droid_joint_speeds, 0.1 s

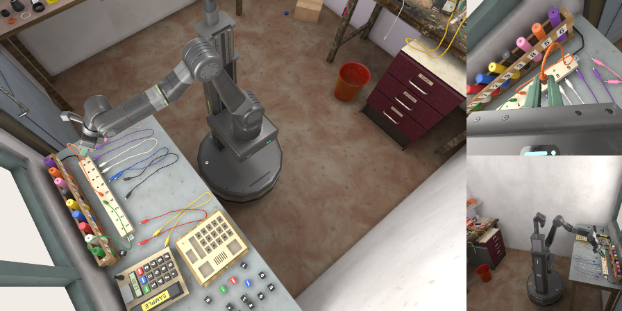R joints 97 30 66 -3 45 29, -92 -654 196, -11 -61 -78, -84 48 -26, 10. Torso joints 282. Base. Camera 617 -469 1155, -34 23 -91, 60 80 -2

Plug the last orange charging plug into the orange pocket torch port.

[0.00, 0.61, -0.65, -0.44, -0.21, -0.39, 1.00, 0.000, 0.000, 0.000, 0.00]
